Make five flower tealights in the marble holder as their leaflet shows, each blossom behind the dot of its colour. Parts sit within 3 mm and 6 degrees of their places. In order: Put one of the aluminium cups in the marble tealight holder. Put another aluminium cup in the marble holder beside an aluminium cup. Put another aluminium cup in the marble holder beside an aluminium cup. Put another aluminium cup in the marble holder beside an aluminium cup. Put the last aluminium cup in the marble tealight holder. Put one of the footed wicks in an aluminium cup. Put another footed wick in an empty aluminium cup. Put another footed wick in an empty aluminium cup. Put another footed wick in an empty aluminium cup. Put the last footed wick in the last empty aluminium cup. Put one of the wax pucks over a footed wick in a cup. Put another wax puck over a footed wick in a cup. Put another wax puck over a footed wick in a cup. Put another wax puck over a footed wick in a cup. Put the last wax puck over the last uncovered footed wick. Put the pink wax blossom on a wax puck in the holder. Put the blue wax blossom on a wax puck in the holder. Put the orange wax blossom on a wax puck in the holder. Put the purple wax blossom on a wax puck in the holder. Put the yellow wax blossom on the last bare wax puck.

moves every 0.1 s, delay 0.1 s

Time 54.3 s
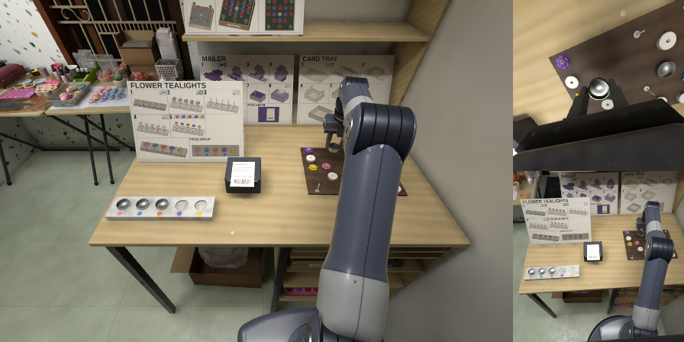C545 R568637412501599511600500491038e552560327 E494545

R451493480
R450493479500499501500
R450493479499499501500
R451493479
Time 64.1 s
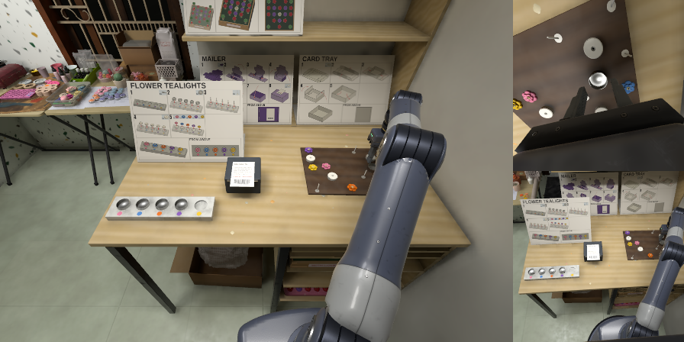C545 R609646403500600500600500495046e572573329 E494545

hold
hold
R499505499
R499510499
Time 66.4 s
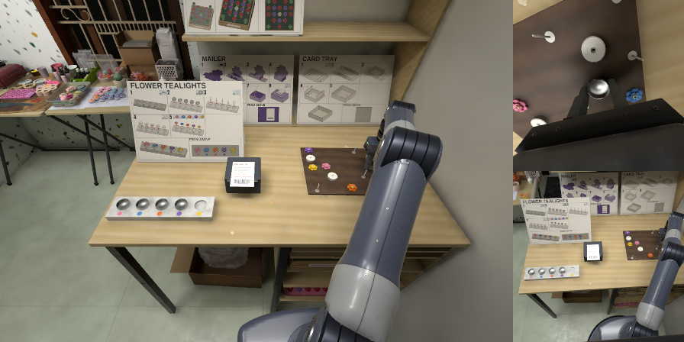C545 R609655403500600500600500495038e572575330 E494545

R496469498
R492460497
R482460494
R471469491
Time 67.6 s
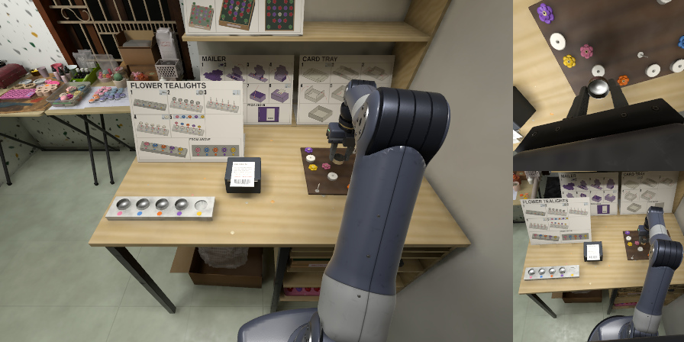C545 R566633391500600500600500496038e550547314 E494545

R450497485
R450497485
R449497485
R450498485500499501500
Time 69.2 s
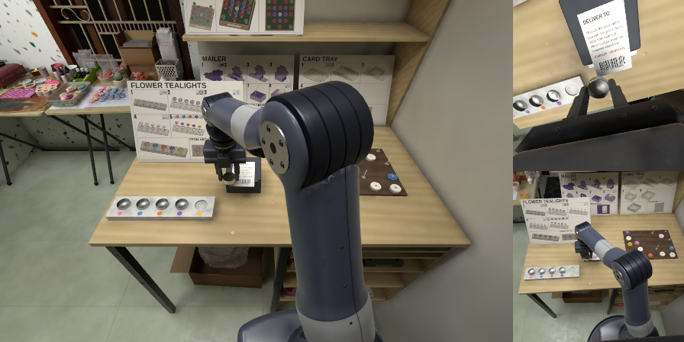C545 R476630365501600500600499499038e516538297 E494545

R456506487
R464515489
R476528492500499501500
R485536495
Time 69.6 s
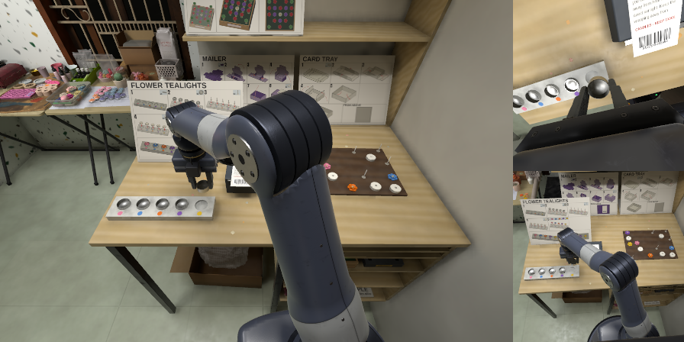C545 R458635360501600500600499499038e507542298 E494545

R494530498
R499519499
R501509499
hold
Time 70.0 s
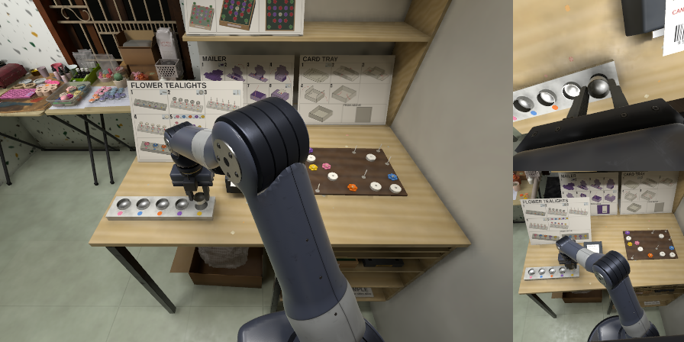C545 R456646359501600500600499500038e502546302 E494545

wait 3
R502499500
R503499500
hold
hold
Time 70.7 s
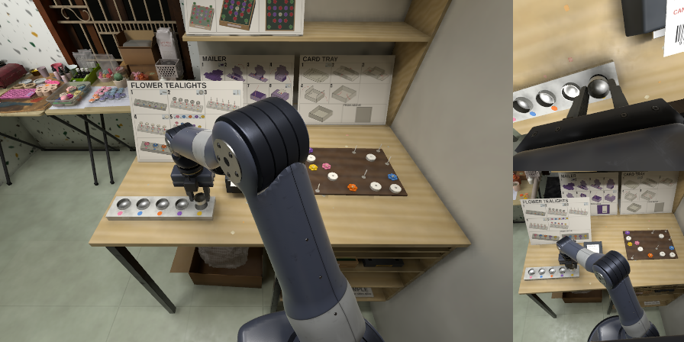C545 R456647359500600500600500500038e502546302 E494545

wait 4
R500502498
R500505496
R500507496
R501507498
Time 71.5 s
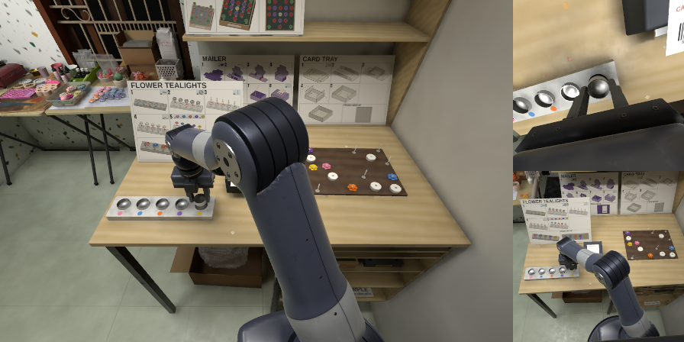C545 R456648358500600500600500500038e502546302 E494545

R501509499
R501510499
R501506499
R501502500500500500508
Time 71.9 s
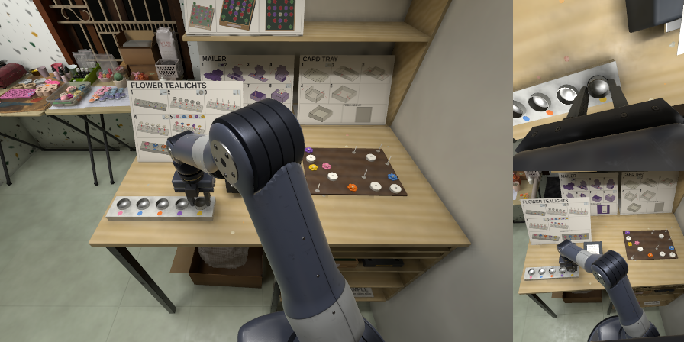C545 R456652358500600500600500500038e501547303 E494545

hold
hold
hold
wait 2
R502492499
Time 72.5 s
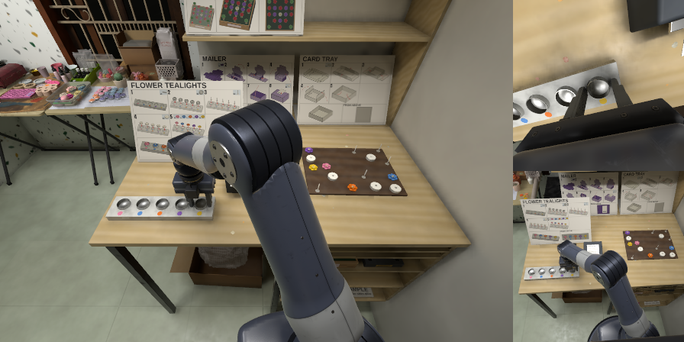C545 R456653358500600500600500500046e500547303 E494545

R506486498500500500497
R519485493501500500500
R533488488502499500497
R544491485503499501500
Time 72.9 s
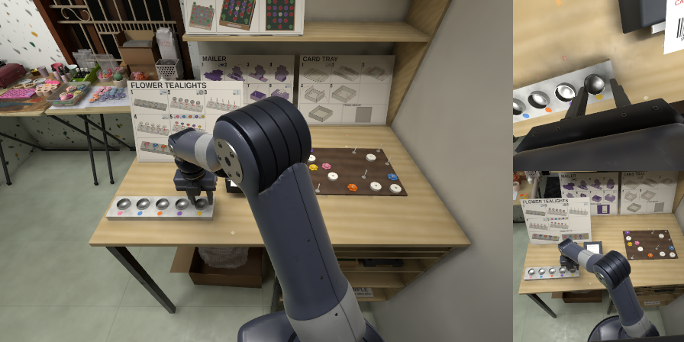C545 R459648357500600501600500500043e504544301 E494545

R551494484503499500497
R553496484503499500500
R553497486503499500497
R553497490504499500500
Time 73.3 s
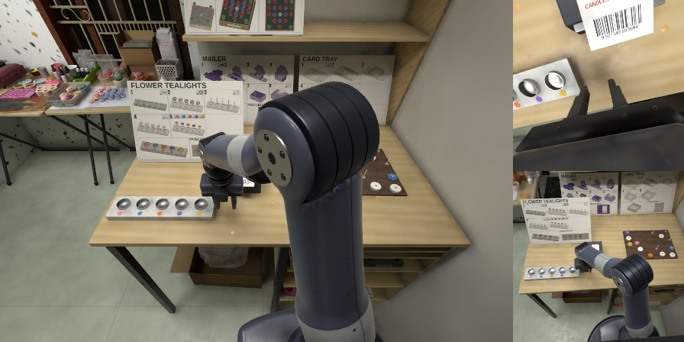C545 R480646351499600506600501501037e516536291 E494545

R554496494504499499497
R554496500504499499500
R554496506503499500497
R553497513503499500500
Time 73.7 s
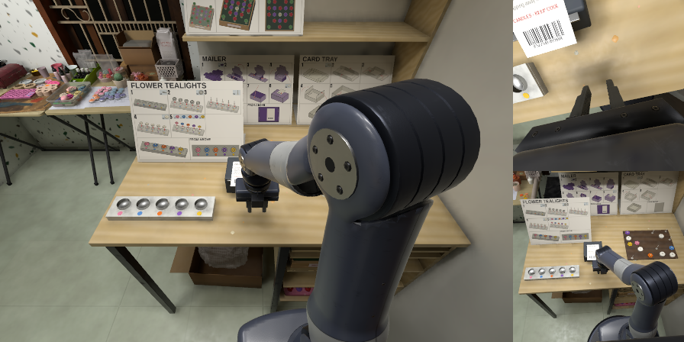C545 R503644348499599512600501503031e527531282 E494545

R552497519504499499497
R550497525504499499500
R546496530504499499497
R544497533503499499500
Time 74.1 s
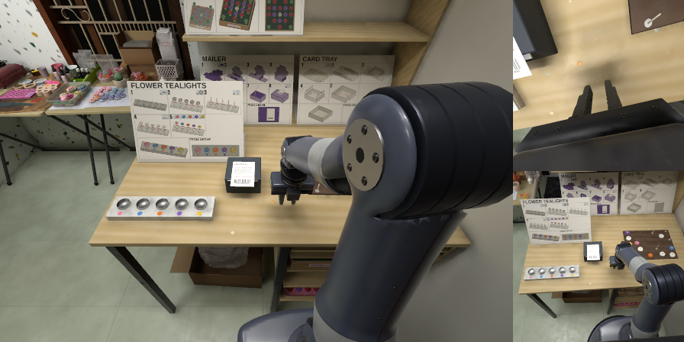C545 R526643356498599517600501505025e534531282 E494545

R543497535503499499497
R541498535504499500500
R537499532504499500497
R527502523
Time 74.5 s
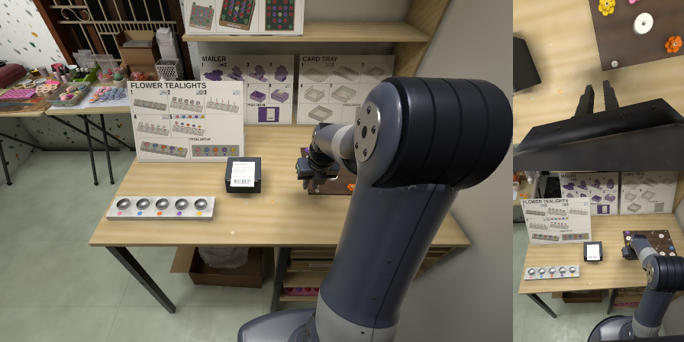C545 R544642371498598522600501506019e539534291 E494545

R516504514
R507503506501500499500
hold
hold
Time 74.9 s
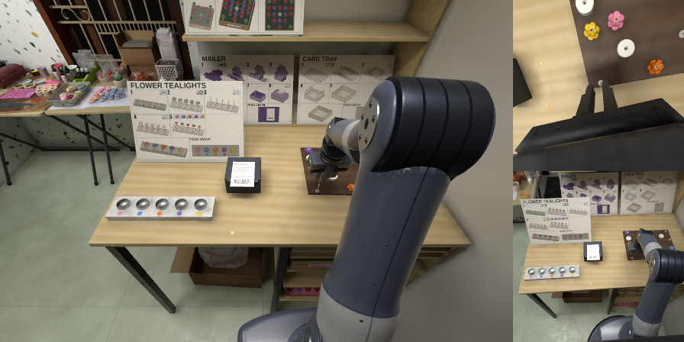C545 R552643378498597524600500507016e542536297 E494545

hold
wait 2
R499500499
hold
hold
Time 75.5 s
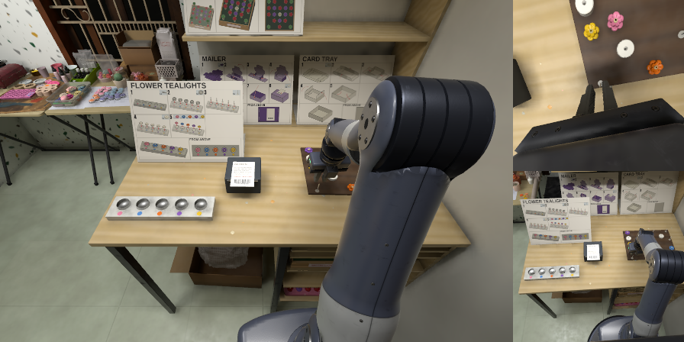C545 R552643378499597524600500507016e542536297 E494545

hold
R500504499
R500509498
R501512498
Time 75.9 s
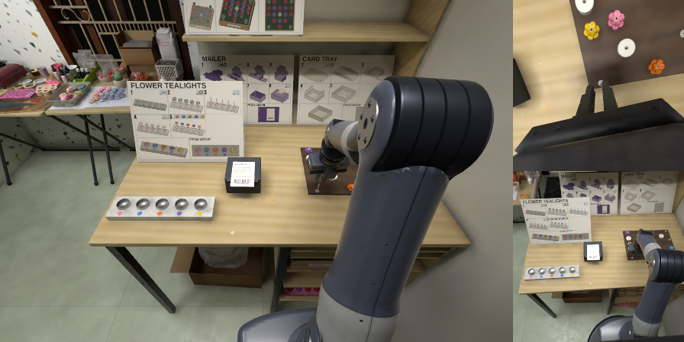C545 R552645378499597524600500507016e542536297 E494545

R501512498
R500510499
R500507499
R500505499
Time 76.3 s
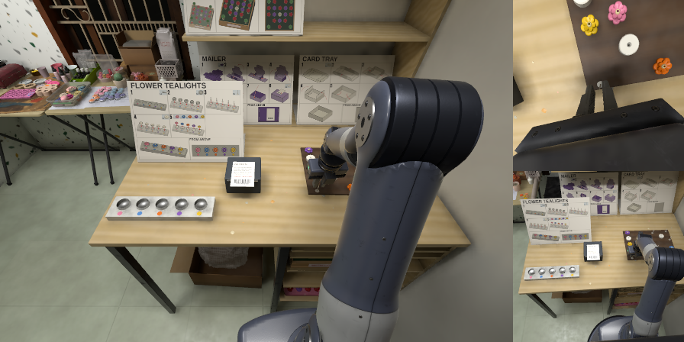C545 R552650377499597524600500507016e543537300 E494545

hold
hold
R501499500500500500483
hold
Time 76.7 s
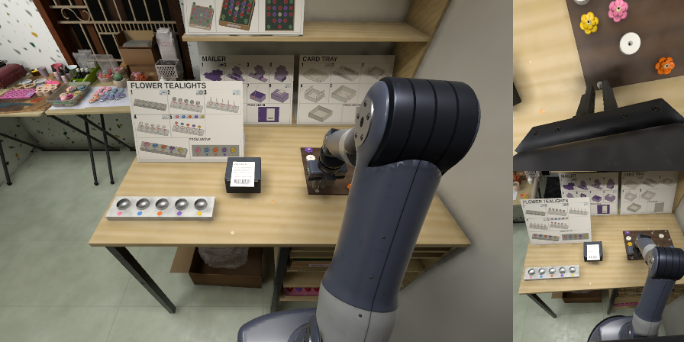C545 R552651377499597524600500507015e543538300 E494545

hold
hold
hold
hold
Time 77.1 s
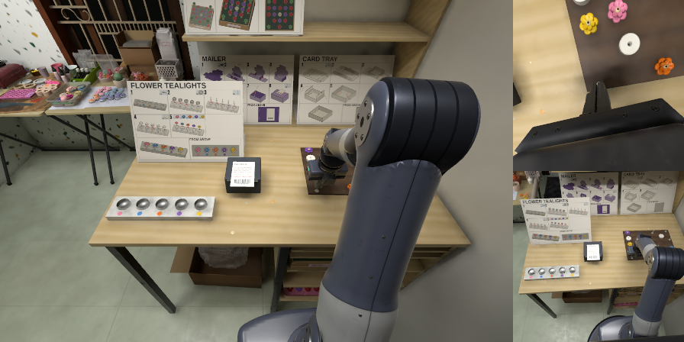C545 R552651377499597524600500507001e543538301 E494545

R499493499
R495487497
R483486491500499500500
R469488485500498500500
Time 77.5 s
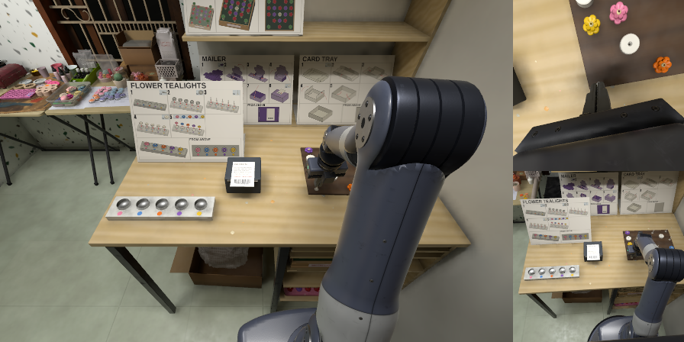C545 R550647376499597524600500507001e542537299 E494545

R458491481500497500500
R453495478500496501500
R451497477500495501500
R451498477500495500500
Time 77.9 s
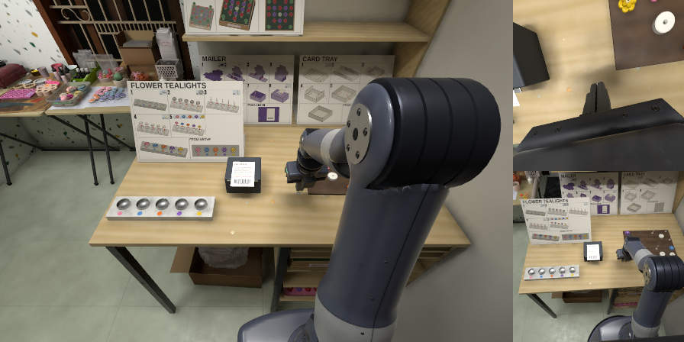C545 R532644368497597524599500512001e536533290 E494545

R450498477500496500500
R449497478500496501500
R450497481500495501500
R449497483500495501500
